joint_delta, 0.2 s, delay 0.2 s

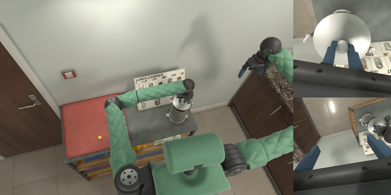R joints 169 83 -132 122 -62 116 -138, 473 -510 695, 0 0 -100, 0 100 0, 110. L joints 71 5 -83 100 72 -98 75, 610 -247 254, 0 0 -100, 29 96 0, 27. Torso joints 885. Base. Camera -71 227 1611, 49 -14 -86, -23 -97 3

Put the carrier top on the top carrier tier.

R500501500500500500500500 L487502489494484512495490 B500500500
